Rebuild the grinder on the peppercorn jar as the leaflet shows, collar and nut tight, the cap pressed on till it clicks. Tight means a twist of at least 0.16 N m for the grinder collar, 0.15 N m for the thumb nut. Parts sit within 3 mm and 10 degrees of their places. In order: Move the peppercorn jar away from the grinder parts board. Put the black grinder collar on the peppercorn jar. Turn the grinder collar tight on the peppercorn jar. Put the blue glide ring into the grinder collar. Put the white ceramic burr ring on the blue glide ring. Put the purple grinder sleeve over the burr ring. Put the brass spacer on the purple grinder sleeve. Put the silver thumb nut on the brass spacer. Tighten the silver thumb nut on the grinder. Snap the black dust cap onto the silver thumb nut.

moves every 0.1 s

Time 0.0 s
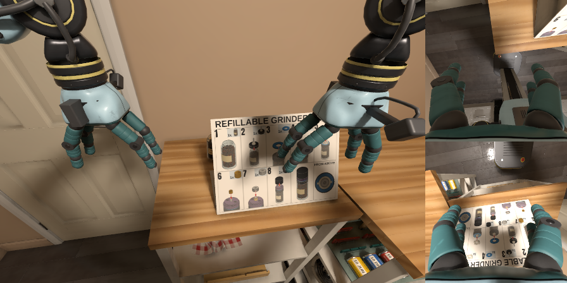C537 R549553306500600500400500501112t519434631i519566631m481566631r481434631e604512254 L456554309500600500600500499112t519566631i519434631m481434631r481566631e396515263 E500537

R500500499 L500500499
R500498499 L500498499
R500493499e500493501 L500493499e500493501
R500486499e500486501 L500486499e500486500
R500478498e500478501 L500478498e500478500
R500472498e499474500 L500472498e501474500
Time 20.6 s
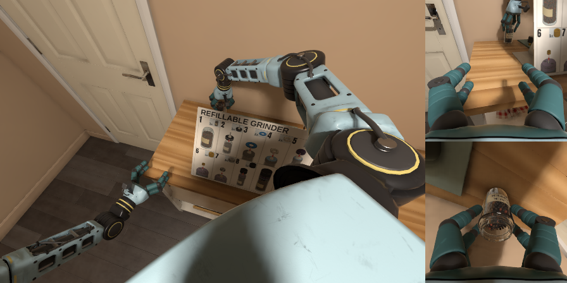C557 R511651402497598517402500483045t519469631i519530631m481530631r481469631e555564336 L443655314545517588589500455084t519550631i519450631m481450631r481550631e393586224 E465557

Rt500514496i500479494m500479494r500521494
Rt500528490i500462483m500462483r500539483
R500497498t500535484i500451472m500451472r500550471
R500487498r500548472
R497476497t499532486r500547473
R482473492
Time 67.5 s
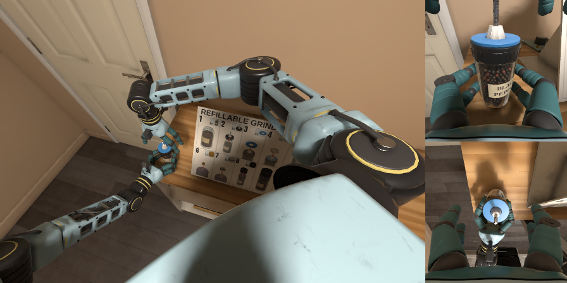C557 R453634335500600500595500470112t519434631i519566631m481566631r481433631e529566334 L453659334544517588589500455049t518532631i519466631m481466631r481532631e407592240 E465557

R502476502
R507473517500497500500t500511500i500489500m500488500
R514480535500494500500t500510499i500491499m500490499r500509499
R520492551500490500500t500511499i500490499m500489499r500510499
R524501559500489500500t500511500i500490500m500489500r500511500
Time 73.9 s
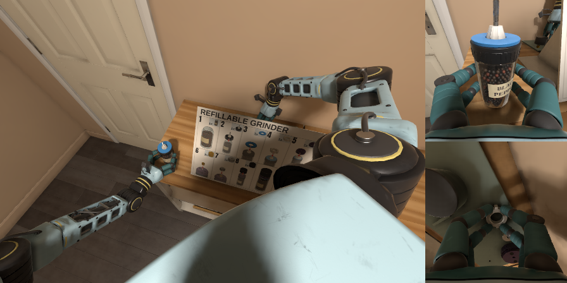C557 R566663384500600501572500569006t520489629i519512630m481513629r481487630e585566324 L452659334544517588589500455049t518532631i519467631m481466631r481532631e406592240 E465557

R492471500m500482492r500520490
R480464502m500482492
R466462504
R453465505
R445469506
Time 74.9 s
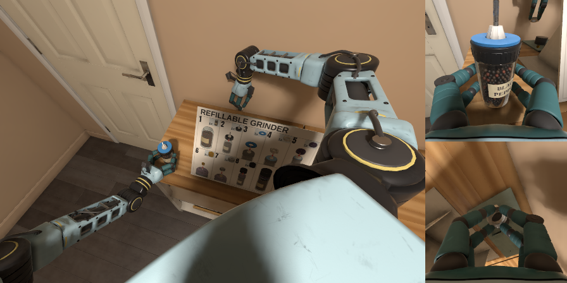C557 R528637389500600500572500569005t520492628i519513630m481514630r481489629e575561330 L452659334544517588589500455049t518532631i519467631m481466631r481532631e406592240 E465557

R440472505500499500500
R441473502500498500500
R440475497500496500500
R440477491500494501500e460494510
R440480482501491501500e466492507
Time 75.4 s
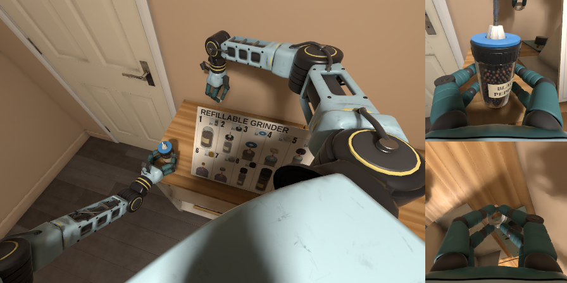C557 R503627389500600500568500573004t520492628i519513630m481514630r481489629e559560336 L452659334544517588589500455049t518532631i519467631m481466631r481532631e406592239 E465557

R443483474501488500500
R447488466501485500500
R450491459500482500500
R454495453500480500500
R458498449500479500500
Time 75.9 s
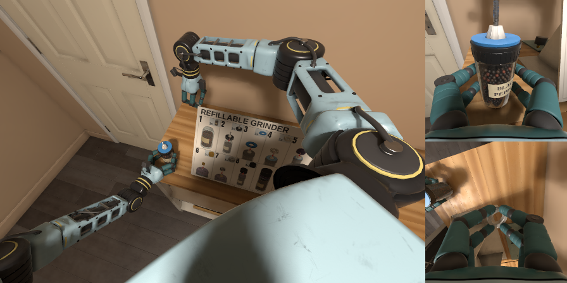C557 R480622374500600501548499588004t520492628i519513630m481514630r481489629e548558337 L453659334544517588589500455049t518532631i519467631m481466631r481532631e406592239 E465557

R461500447499478500500
R462501446499478500500
R463502446499477500500
R463502446500477501500
R464502446499478501500
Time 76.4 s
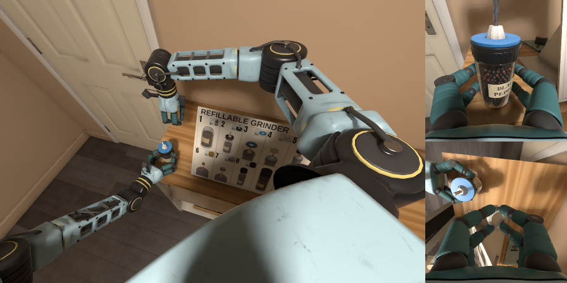C557 R464623351500600501516499599004t520492628i519513630m481514630r481489629e540559337 L453659334544517588589500455049t518532631i519467631m481466631r481532631e407592239 E465557

R464502447499479500500
R469505455499482500500
R477511466500486500500
R487512479500491500500
R495509490
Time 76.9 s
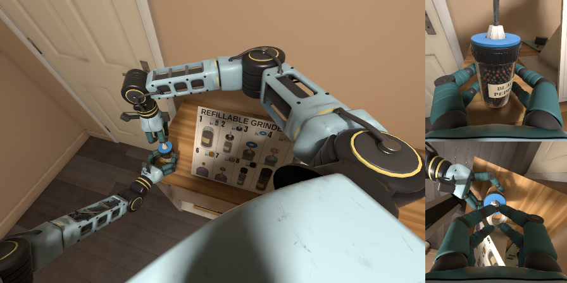C557 R453626335500600501494499600004t520492628i519513630m481514630r481489629e529561335 L453659334544517588589500455049t518532631i519467631m481466631r481533631e407592240 E465557

hold
R500500499
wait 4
R501500500
hold
hold
R501500499
hold
hold
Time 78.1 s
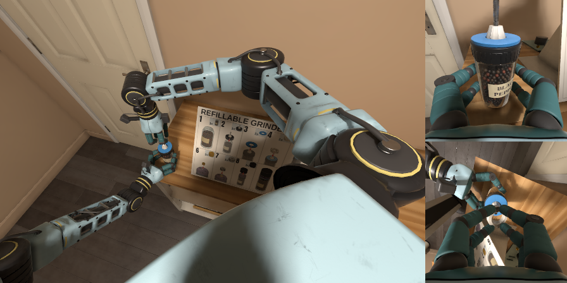C557 R453627335500600501494499600004t520492628i519513630m481514630r481489629e529561335 L453659334544517588589500455049t518532631i519467631m481466631r481533631e407592240 E465557

R500503499
R499506499499500500500
R499510499
R500512499
R500514499
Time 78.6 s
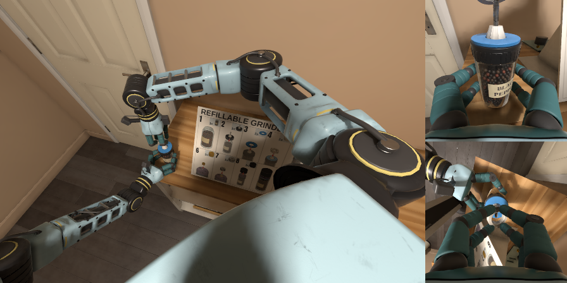C557 R452630335500600500494500600004t520492628i519513630m481514630r481489629e528563335 L453659334544517588589500455049t518532631i519467631m481466631r481533631e407592240 E465557

R501516499
R500515499
R501512499
hold
hold
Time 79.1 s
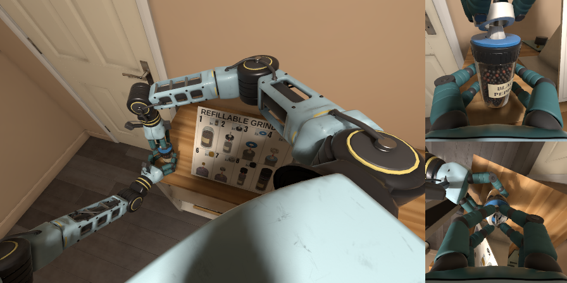C557 R453636335500600500494500600004t520492628i519513630m481514630r481489629e528565334 L453659334544517588589500455049t518532631i519467631m481466631r481533631e407592240 E465557

R500500500
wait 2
R500501499t499506497i500484492m500483492r500514494
R501503499t499504499i500488494m500487494r500510496
R501504499t499502500i500490496m500490496r500508498 Li499551472m499551473r499451473
R501504499t499501500i500492497m500492497r500506498 Li499551472m499551473r499451473
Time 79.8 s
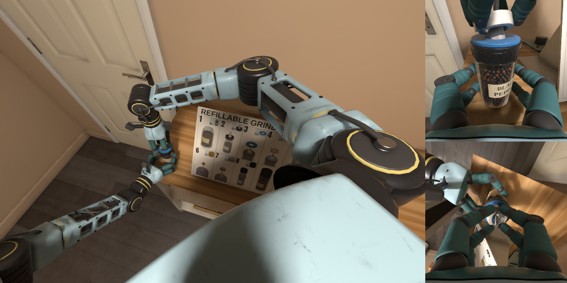C557 R452637335500600500494500600006t520491629i519513630m481514630r481489629e527566334 L453659334544517588589500455049t518532631i519467631m481466631r481533631e407592240 E465557

R501504499i500494497m500494497r500505498 Li499551472m499551473r499451473
R500505499t499501499i500496498m500495498r500505498 Li499551472m499551473r499451473
R500506500500500500500i500497499m500497499 Li499551472m499551473r499451473
R501506500t499502499i500498499r500505498 Li499551472m499551473r499451473
Ri500499500m500499500 Li499551472m499551473r499451473
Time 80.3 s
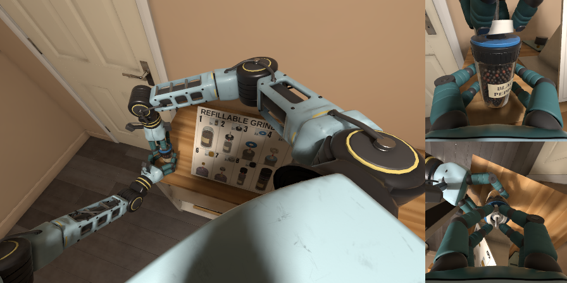C557 R452637335500600500494500600008t519488630i519512629m481514629r481486630e527566334 L452659335544517588589500455049t518532631i519467631m481466631r481532631e407592240 E465557

Li499551472m499551473r499451473
Ri500500501 Li499551472m499551473r499451473
R501505500m500500501 Li499551472m499551473r499451473
Li499551472m499551473r499451473
Rt500502500r500504499 Li499551472m499551473r499451473
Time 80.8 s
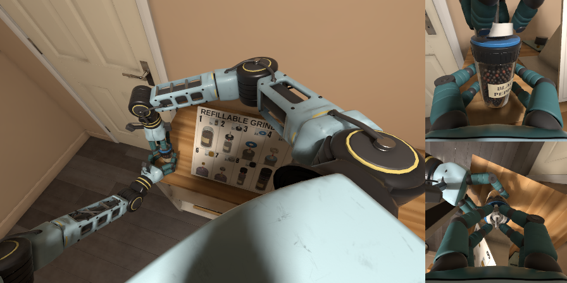C557 R452638335500600500494500600007t519489629i519512629m481514629r481487630e527566334 L452659335544517588589500455049t518532631i519467631m481466631r481532631e407592240 E465557

Rt500499500m500500499r500500501 Li499551472m499551473r499451473
R501503499t500498501i500501500m500501500r500497501 Li499551472m499551473r499451473
Rt500496501i500504500m500504500r500495501 Li499551472m499551473r499451473
R501500499t500494500i500506500m500506500r500493500 Li499551472m499551473r499451473
R501490499t500478501i500521501m500521501r500479500 Li499551472m499551473r499451473
R502477501t500470500i500531501m500530501r500474500 Li499551472m499551473r499451473
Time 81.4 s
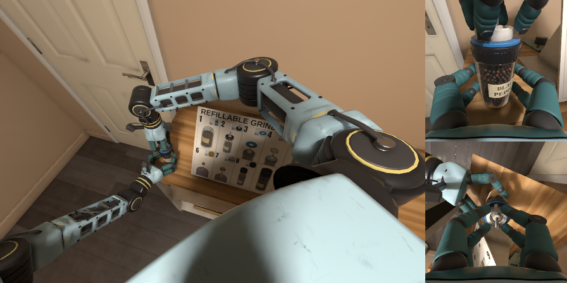C557 R452637335500600500494500600020t519481630i519518629m481519629r481480630e528566334 L453659334544517588589500455049t518532631i519467631m481466631r481533631e407592240 E465557

R505461507500502500500t500479500i500524501m500521501r500481500 Li499550472m499551473r499451473
R511453516500505500500t500492500i500511500m500510500r500491500 Li499550472m499551473r499451473
R520456529500510500500i500501500m500501500 Li499550472m499551473r499451473
R529463540500513500500m500499501 Li499550472m499551473r499451473
R534470548500516500500 Li499550472m499551473r499451473
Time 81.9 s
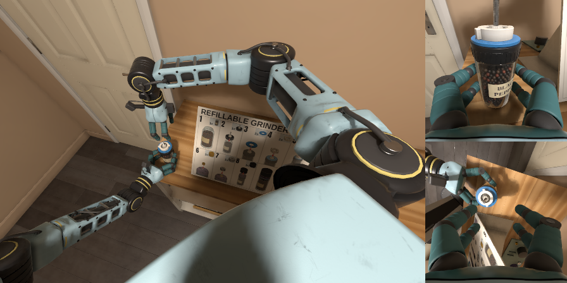C557 R458620343499600500503500600060t519462631i519539631m481539630r481462631e535559337 L453659334544517588589500455049t518532631i519467631m481466631r481533631e407592240 E465557

R536473551500516499500 Li499550472m499551473r499451473
R537475552500517499500 Li499550473m499551473r499451473
R538476551500516499500e520488502 Li499550472m499551473r499451473
R541479549500516499500e521488501 Li499550472m499551473r499451473
R546483546500515500500 Li499550473m499551473r499451473
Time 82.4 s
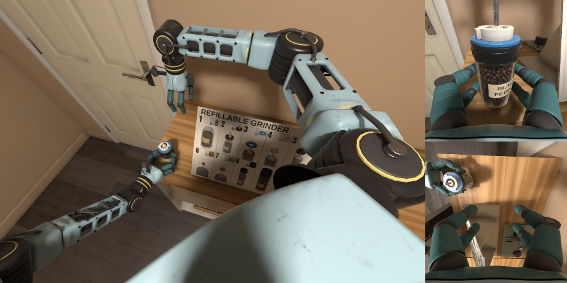C557 R474609365499600500527501596060t519462631i519538631m481539631r481462631e546554338 L453659334544517588589500455049t518532631i519467631m481466631r481533631e407592239 E465557

R552490540500514500500 Li499550473m499551473r499450473
R558497532500512500500 Li499550473m499551473r499450473
R562505523501509499500 Li499550473m499551473r499451473
R564512514501506499500 Li499550473m499551473r499451473
R564519506 Li499550473m499551473r499451473
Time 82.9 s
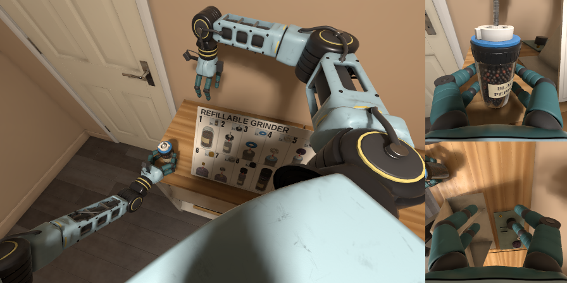C557 R499609379499600500543500590060t519462631i519538631m481538631r481462631e563553336 L453659334544517588589500455049t518532631i519467631m481466631r481533631e406592239 E465557

R563523499500502499500 Li499550472m499551473r499451473
R562525496 Li499550472m499551473r499451473
R562526494 Li499550473m499551473r499451473
R562527493 Li499550473m499551473r499451473
R562527493 Li499550473m499551473r499451473
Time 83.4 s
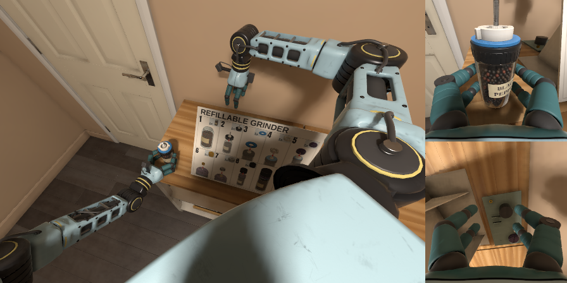C557 R526620378499600500545500590060t519462631i519538631m481538631r481462631e583555327 L452659334544517588589500455049t518532631i519467631m481466631r481533631e406592239 E465557

R562527493 Li499550473m499551473r499451473
R562526493 Li499550473m499551473r499451473
R562526493 Li499550473m499551473r499451473
R562526493 Li499550473m499551473r499451473
R562527493 Li499550473m499551473r499451473
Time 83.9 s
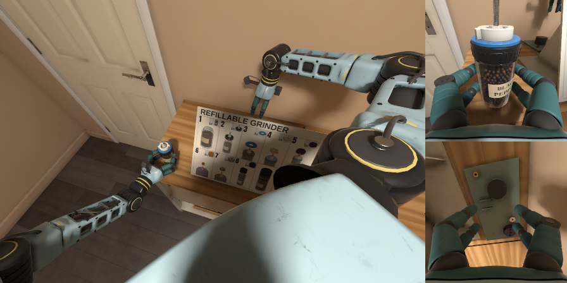C557 R553632376499600500544500590060t519462631i519538631m481538631r481462631e596555316 L452659334544517588589500455049t518532631i519467631m481466631r481533631e406592240 E465557

R562527493 Li499550473m499551473r499451473
R562526493 Li499550473m499551473r499451473
R562526493500500500500 Li499550473m499551473r499451473
R561526493 Li499550473m499551473r499451473
R556527494 Li499550473m499551473r499451473
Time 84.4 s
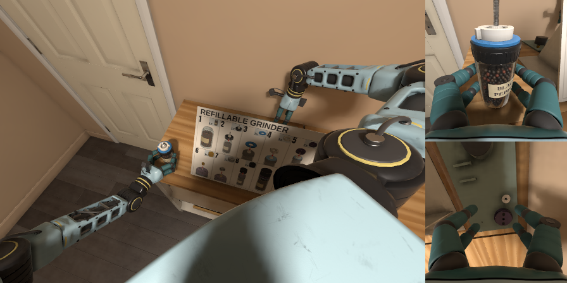C557 R580644373499600499544501590060t519462631i519538631m481538631r481462631e602553309 L452659334544517588589500455049t518532631i519467631m481466631r481533631e406592240 E465557

R541528495 Li499550473m499551473r499451473
R525528497 Li499550473m499551473r499450473
R511520498 Li499550473m499551473r499451473
Li499550473m499551473r499451473
Li499550473m499551473r499451473
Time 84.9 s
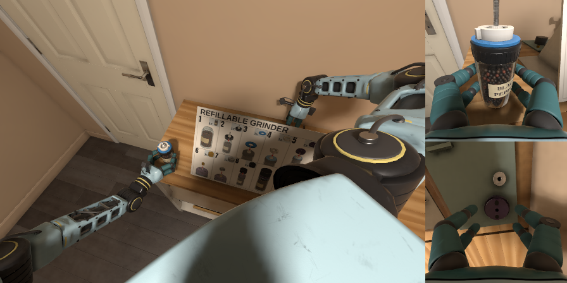C557 R591654372499600499544501590060t519462631i519538631m481538631r481462631e601555310 L452659334544517588589500455049t518532631i519467631m481466631r481533631e406592240 E465557

Li499550473m499551473r499451473
Li499550473m499551473r499451473
Li499550473m499551473r499451473
Li499550473m499551473r499451473
R499499499 Li499550473m499551473r499451473
R498499499 Li499550473m499551473r499451473
Li499550473m499551473r499451473
Li499550473m499551473r499451473
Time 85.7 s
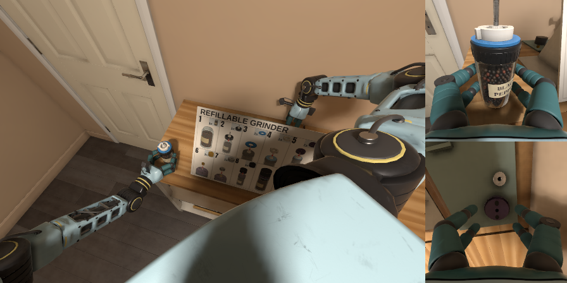C557 R591654372499600500545500590060t519462631i519538631m481538631r481462631e601555310 L452659334544517588589500455049t518532631i519467631m481466631r481533631e406592240 E465557

Li499550473m499551473r499451473
Li499550473m499551473r499451473
Li499550473m499551473r499451473
R500503499 Li499550473m499551473r499451473
R500510499 Li499550473m499551473r499451473
R500516499 Li499550473m499551473r499451473
R500519499 Li499550473m499551473r499451473
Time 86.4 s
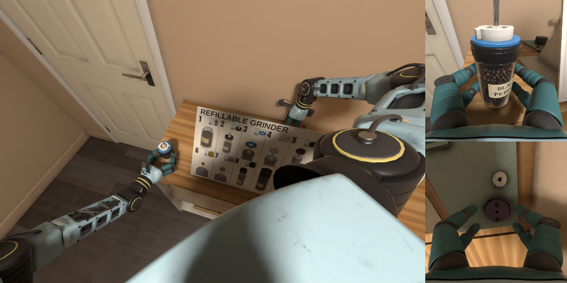C557 R591657372499600500545501590060t519462631i519538631m481538631r481462631e600556311 L452659334544517588589500455049t518532631i519467631m481466631r481533631e406592240 E465557

R499520499 Li499550473m499551473r499451473
R500520499501500499500 Li499550473m499551473r499451473
R500516499 Li499550473m499551473r499451473
Li499550473m498551473r499451473
Li499550473m498551473r499451473
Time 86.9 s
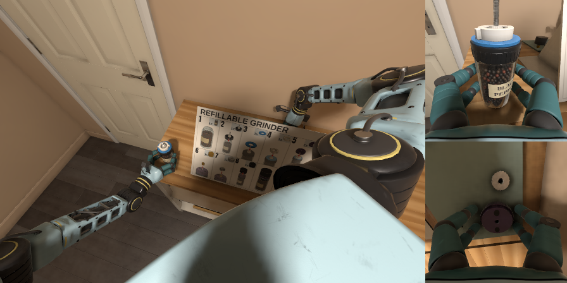C557 R591665372500600500545500590060t519462631i519538631m481538631r481462631e597559314 L452659334544517588589500455049t518532631i519467631m481466631r481533631e406592240 E465557

Li499550473m498551473r498451473
Li498550473m498551473r498451473
Li498550473m498551473r498451473
Rt500505501i500495501m500495500r500505501 Li498550473m498551473r498451473
Li498550473m498551473r498451473
Rt500505500i500495500r500505500 Li498550473m498551473r498451473
Rt500505500i500495500m500495500r500505500 Li498550473m498551473r498451473
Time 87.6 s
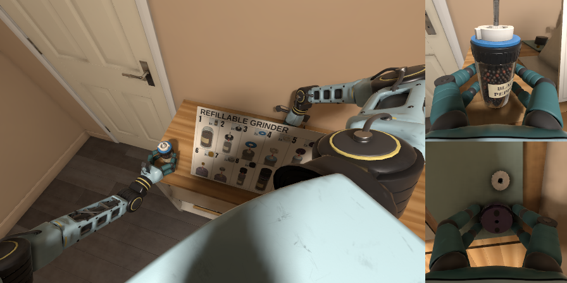C557 R591665372500600500545500590051t519467632i519534631m481535631r481466631e597559314 L452659334544517588589500455049t518532631i519467631m481466631r481533631e406592240 E465557

Rt500505500i500495500m500495500r500505500 Li498550473m498551473r498451473
Rt500505500i500495500m500495500r500505500 Li498550473m498551473r498451473
Rt500506500i500495500m500495500r500505500 Li498550473m498551473r498451473
Rt500503499i500495499m500495499r500505499 Li498550473m498551473r498451473
Rt500509498i500486497m500486497r500514497 Li498550473m498551473r498451473
Rt500514495i500477493m500477493r500522493 Li498550473m498551473r498451473
R500493499t499515496i500476493m500475493r500524493 Li498550473m498551473r498451473
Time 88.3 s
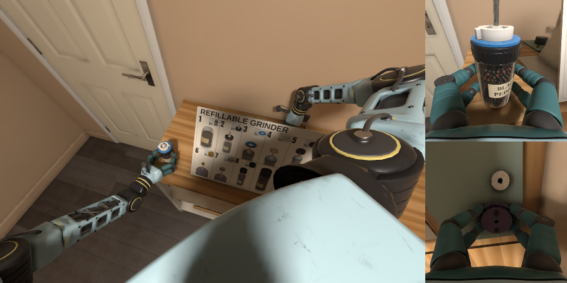C557 R591665372500600500545500590040t519473631i519529631m481530631r481471631e597559314 L452659334544517588589500455049t518532631i519467631m481466631r481533631e406592240 E465557

R500482499 Li498550473m498551473r498451473
R492470500500499500500t499514496m500476493 Li498550473m498551473r498451473
R479462500500498500500 Li498550473m498551473r498451473
R463461502500496500500 Li498550473m498551473r498451473
R451464503500495500500 Li498550473m498551473r498450473
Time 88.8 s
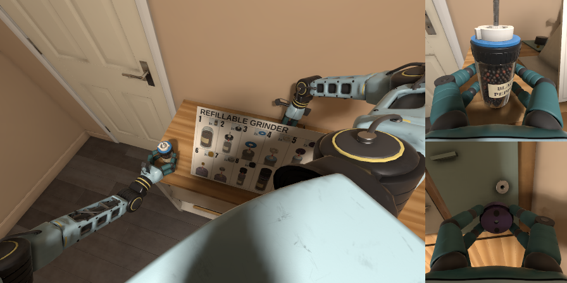C557 R585653373500600501543499590039t519473630i519529631m481530631r481472631e600555310 L452659334544517588589500455049t518532631i519467631m481466631r481533631e406592240 E465557

R443467504500494500500 Li498550472m498551473r498450472
R440469504499494500500 Li498550473m498551473r498451473
R440470504499493500500 Li498550473m498551473r498451473
R439470505500493500500 Li498550473m498551473r498451473
R440470504500493500500 Li498550473m498551473r498451473
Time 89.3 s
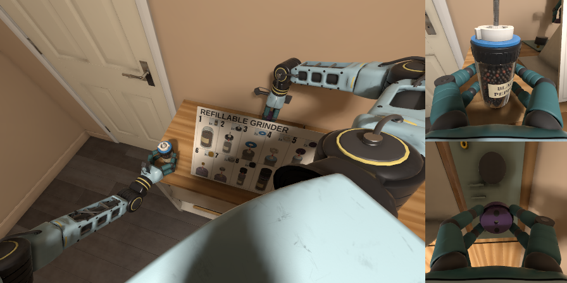C557 R561640375501600500534500594039t519473630i519529631m481530631r481472631e597555314 L452659334544517588589500455049t518532631i519467631m481466631r481533631e406592240 E465557

R439470504500494501500 Li498550473m498551473r498451473
R440470504500494500500 Li498550473m498551473r498451473
R439470504500494500500 Li498550473m498551473r498451473
R439470504500493500500 Li498550473m498551473r498451473
R439470504500493500500e464500526 Li498550473m498551473r498451473
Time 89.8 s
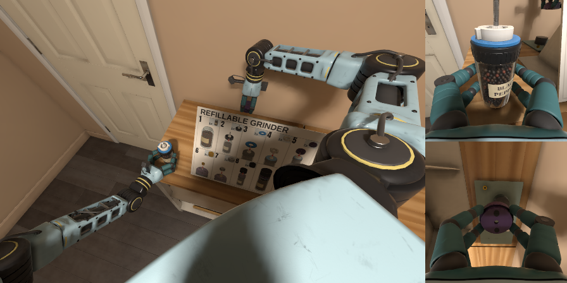C557 R535627377501600500524500597039t519473630i519529631m481530631r481472631e587558323 L452659334544517588589500455049t518532631i519467631m481466631r481533631e406592240 E465557

R440470505500493501500 Li498550473m498551473r498451473
R440470504500494501500 Li498550473m498551473r498450473
R440471503500494500500 Li498550473m498551473r498450473
R439471502500493500500 Li498550473m498551473r498450473
R438473499500493500500 Li498550473m498551473r498451473
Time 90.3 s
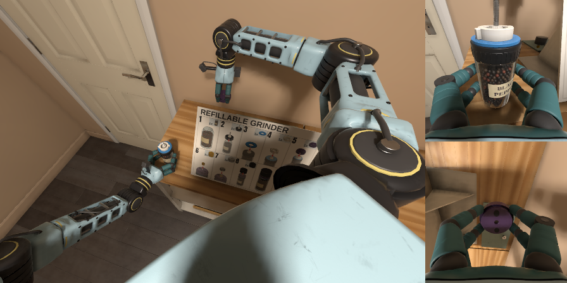C557 R509614380501600500515500599039t519473630i519529631m481530631r481472631e570557333 L452659334544517588589500455049t518532631i519467631m481466631r481533631e406592240 E465557

R437477493501493500500 Li498550473m498551473r498451473
R438483484501493500500 Li498550473m498551473r498450473
R440490475501493501500 Li498550473m498551473r498450473
R443498467500493501500 Li498550473m498551473r498450473
R448505460500493501500e466501502 Li498550473m498551473r498450473
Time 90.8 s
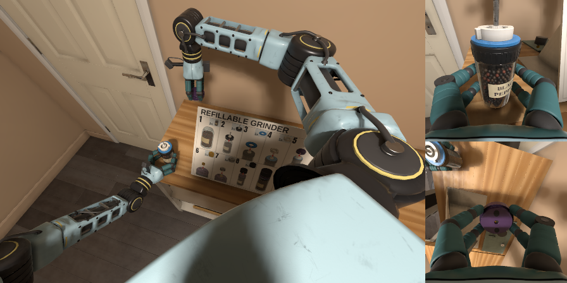C557 R482608373500600500504500600039t519473630i519529631m481530631r481472631e550556338 L453659334544517588589500455049t518532631i519467631m481466631r481533631e407592240 E465557

R454512454500493500500 Li498550473m498551473r498450473
R459516450500493500500 Li498550473m498551473r498450473
R463519447500494501500 Li498550473m498551473r498450473
R465521447500494501500 Li498550473m498551473r498450473
R466522447500495501500 Li498550473m498551473r498450473
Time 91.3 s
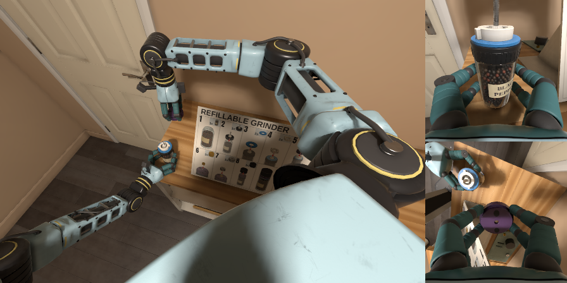C557 R464615352500600501495499600039t519473630i519529631m481530631r481472631e539558337 L453659334544517588589500455049t518532631i519467631m481466631r481533631e407592239 E465557

R466522448499495500500 Li498550473m498551473r498451473
R471523455499496500500 Li498550473m498551473r498451473
R479523467500496501500 Li498550473m498551473r498450473
R488519480500498501500 Li498550473m498551473r498450473
Li498550473m498551473r498450473
